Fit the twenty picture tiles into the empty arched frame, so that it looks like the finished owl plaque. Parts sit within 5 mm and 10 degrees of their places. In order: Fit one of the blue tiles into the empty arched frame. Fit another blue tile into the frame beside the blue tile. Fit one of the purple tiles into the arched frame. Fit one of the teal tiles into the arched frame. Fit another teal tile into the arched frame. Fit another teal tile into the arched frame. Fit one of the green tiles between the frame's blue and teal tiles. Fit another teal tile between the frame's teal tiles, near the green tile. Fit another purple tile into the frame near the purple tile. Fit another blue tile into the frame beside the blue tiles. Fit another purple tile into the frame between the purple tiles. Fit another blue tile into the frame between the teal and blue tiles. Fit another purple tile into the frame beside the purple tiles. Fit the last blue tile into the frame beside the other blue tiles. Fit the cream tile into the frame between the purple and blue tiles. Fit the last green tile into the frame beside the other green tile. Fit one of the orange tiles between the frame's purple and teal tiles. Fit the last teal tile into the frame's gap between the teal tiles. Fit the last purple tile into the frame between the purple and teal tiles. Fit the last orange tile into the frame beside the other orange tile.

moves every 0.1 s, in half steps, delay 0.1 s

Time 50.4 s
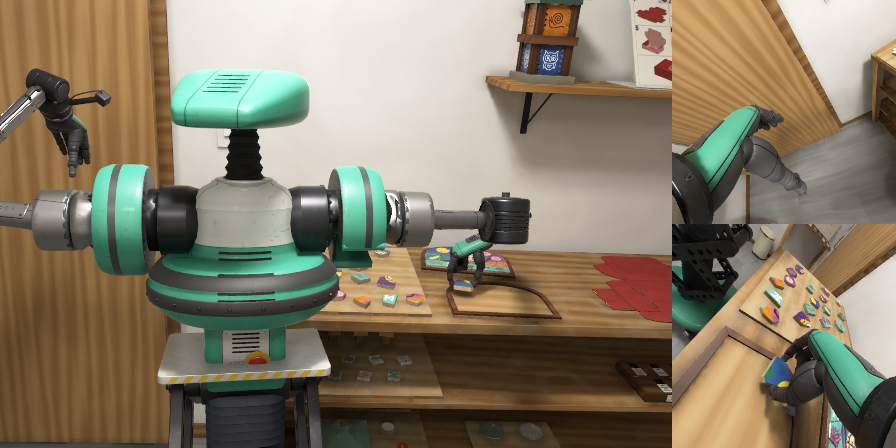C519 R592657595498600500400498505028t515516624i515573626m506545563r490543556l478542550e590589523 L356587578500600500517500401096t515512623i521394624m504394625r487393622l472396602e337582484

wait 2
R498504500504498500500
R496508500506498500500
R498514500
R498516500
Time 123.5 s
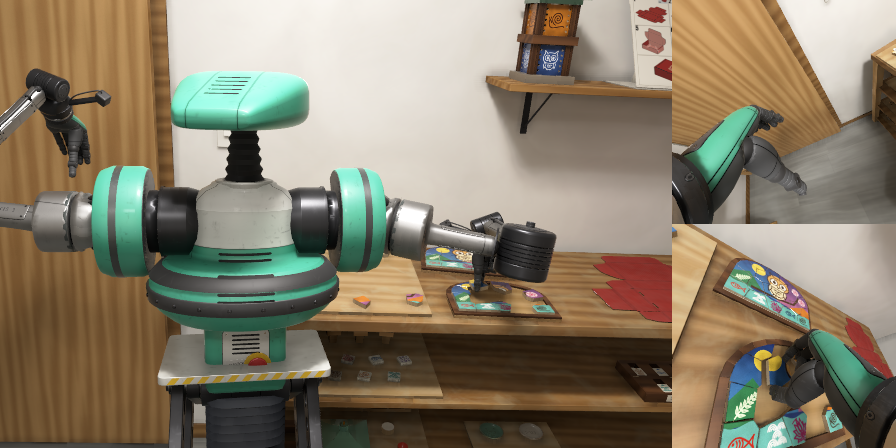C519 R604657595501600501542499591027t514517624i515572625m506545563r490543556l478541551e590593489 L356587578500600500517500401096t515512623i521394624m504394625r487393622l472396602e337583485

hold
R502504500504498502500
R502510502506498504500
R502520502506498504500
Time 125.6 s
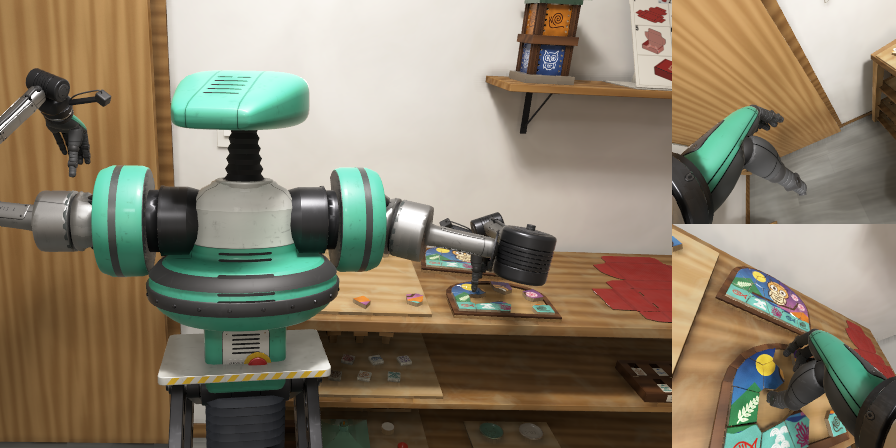C519 R602655597499600505542496591043t515507624i515586626m506543570r490541561l479540556e590594488 L356587578500600500517500401096t515512623i521394624m504394625r487393622l472396602e337583485

R397480526498522500500m500501503r500500502l500500502
R376494533498526500500r500500502l500500502
R370498535498528502500
R368500536498530502500r500500502
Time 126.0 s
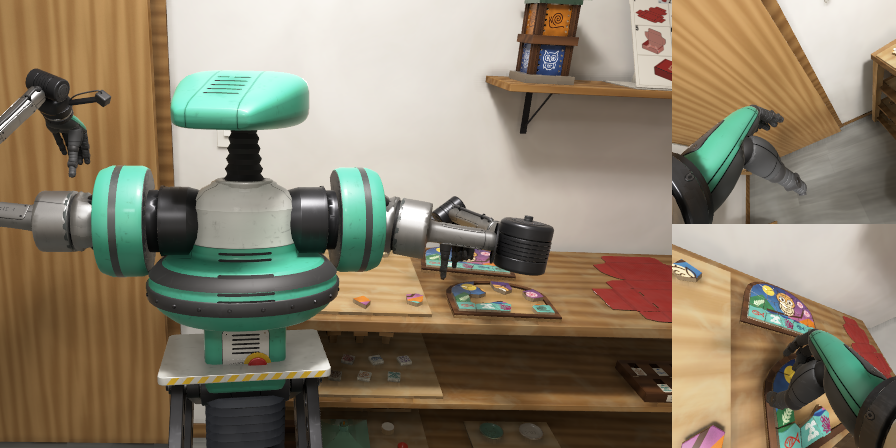C519 R581651602500600504555497583044t515506624i515586626m506544574r490541564l478539559e592592495 L356588578500600500517500401096t515512623i521394624m504394625r487393622l472396602e337583485

R366500534498530500500r500499501
R366500534498528500500r500499501
R366500534498528500500e466474650
R368500534498530502500e447464653
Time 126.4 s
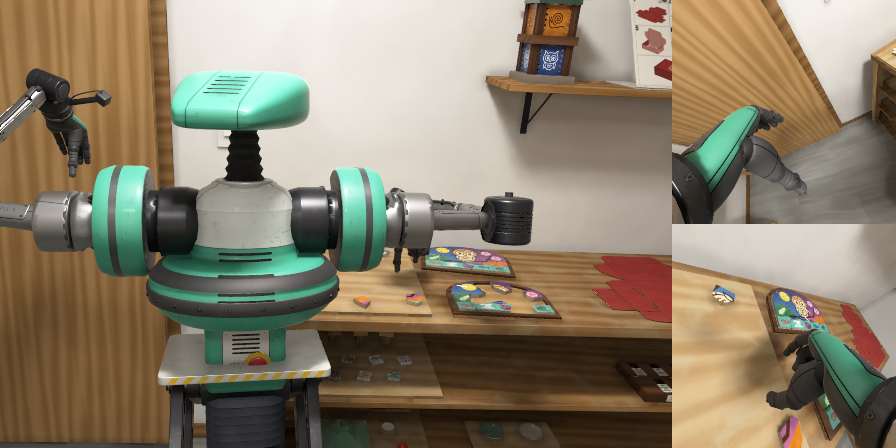C519 R554651608500600503571498571044t515506624i515586626m506544574r490540566l478539559e591589521 L356587578500600500517500401096t515512623i521394624m504394625r487393622l472396602e337583485

R368496536500530500500e426464650
R368498536498530500500
R364500534498528500500
R366500534498528500500
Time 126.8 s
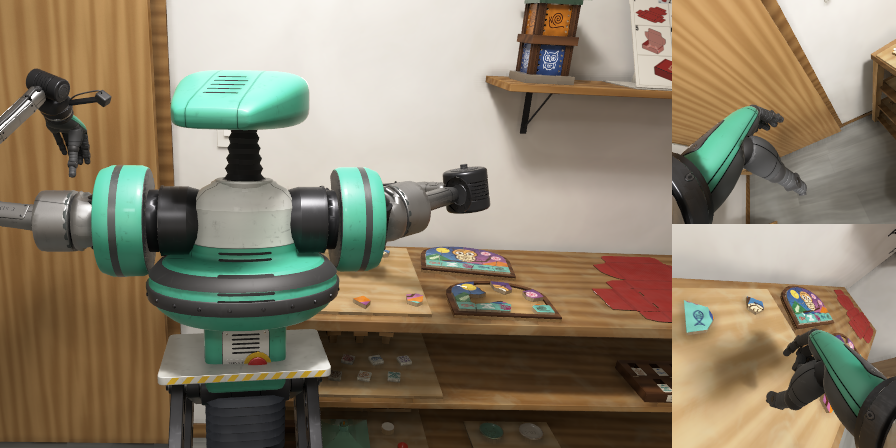C519 R527651615501600502584498554044t515506624i515586626m506544574r490540566l478539559e576583551 L356588578500600500517500401096t515512623i521394624m504394625r487393622l472396602e337583485

R366500534500528500500e373500595
R366498534500528500500e366504580
R366498534500528500500e359510564
R366506532498528500500e354520548
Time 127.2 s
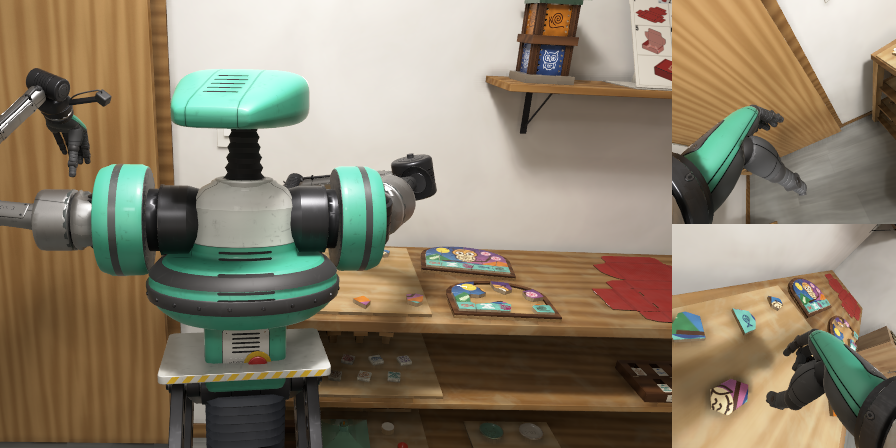C519 R500651622502600501593498535044t515506624i515586626m506544574r490540566l478539559e550583572 L356587578500600500517500401096t515512623i521394624m504394625r487393622l472396602e337582484

R368508534500528500500e349524531
R378514531502524500500e353528514
R391518528502522500500e360530498
R421520520502516502500e389526492
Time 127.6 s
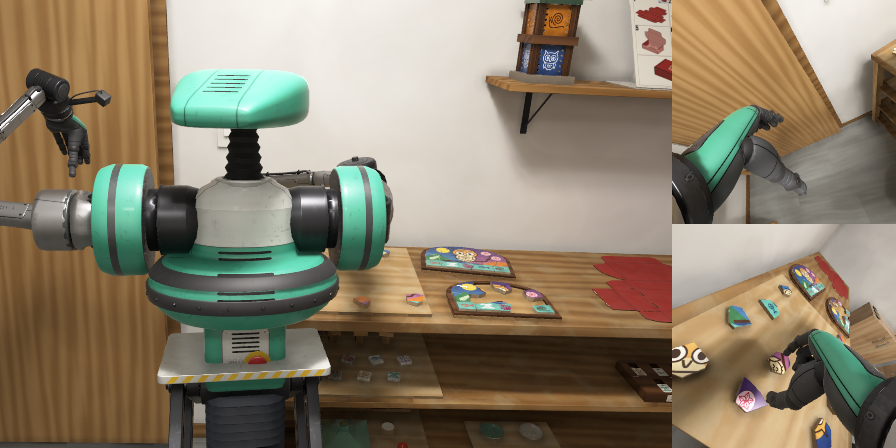C519 R474653628503600499598497517044t515506624i515586626m506544574r490540566l478539559e520588579 L356588578500600500517500401096t515512623i521394624m504394625r487393622l472396602e337582484

R449518513502510502500
R478514507502504500500
R492510504
hold
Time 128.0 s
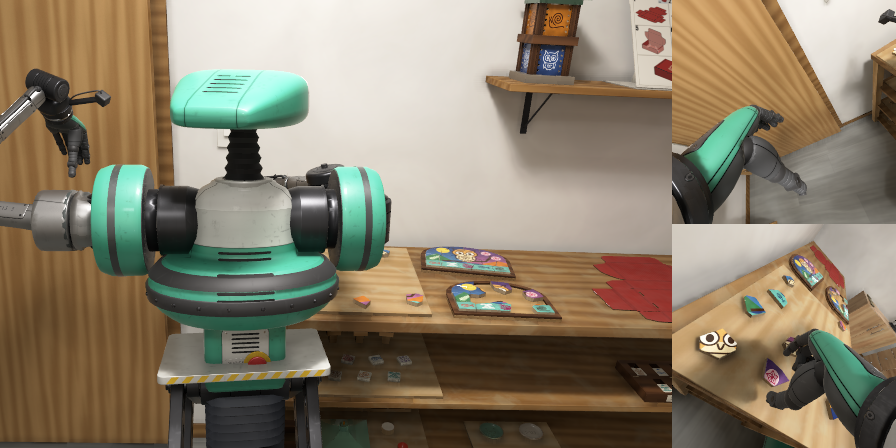C519 R464657630503600499599498510044t515506624i515586626m506544574r490540566l478539559e502592576 L356588578500600500517500401096t515512623i521394624m504394625r487393622l472396602e337583484

hold
R502500500
hold
hold
